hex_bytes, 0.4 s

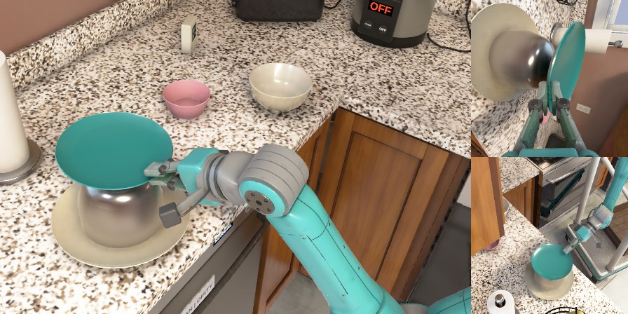R -89 594 627, -71 47 51, -43 -88 21, 4. Camera 1654, 4 66 75, 100 -6 0

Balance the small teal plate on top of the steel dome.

80B7F68008097F17F6FFF
